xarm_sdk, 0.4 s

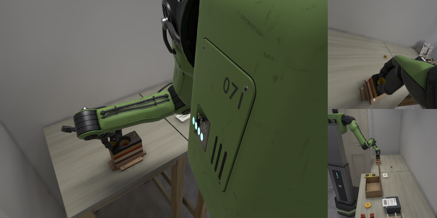R 283 -427 124, 0 -1 -100, -43 -90 0, 19, tips 13 30 125, 24 62 124, 5 66 126, -10 43 56. Base. Camera 195 112 686, -16 -77 -62, -98 22 -2
arm.set_servo_cartesian([282.6, -427.3, 124.1, 179.7, -0.2, -25.4])
arm.set_gripper_position(171)
arm.move_thumb(13.3, 29.9, 124.6)
arm.move_index(24.0, 62.4, 124.4)
arm.move_middle(5.5, 66.0, 125.9)
arm.move_ring(-10.1, 43.1, 55.6)
base.move(0.0, 0.0, 0.0)

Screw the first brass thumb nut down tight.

arm.set_servo_cartesian([281.9, -426.9, 123.9, 179.0, -0.5, -31.2])
arm.set_gripper_position(339)
arm.move_thumb(14.5, 20.1, 123.6)
arm.move_index(23.1, 74.9, 125.7)
arm.move_middle(5.7, 72.5, 125.5)
arm.move_ring(-10.1, 42.1, 60.6)
